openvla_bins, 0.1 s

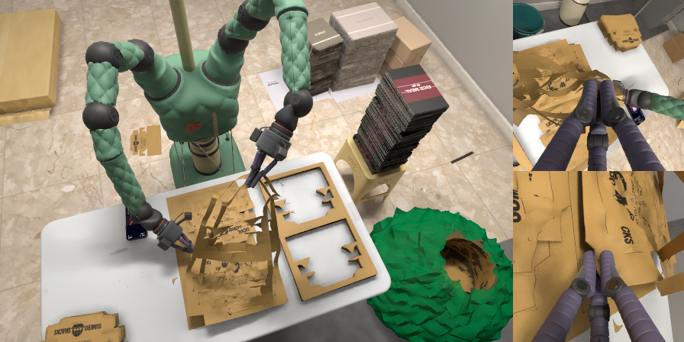R -221 298 1212, 74 63 24, 45 -20 -87, 5. L -15 30 895, -51 85 12, -65 -29 -70, 5. Camera 1989, 4 -48 -87

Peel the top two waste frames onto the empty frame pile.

128 128 128 128 128 128 0 130 128 128 128 128 128 0
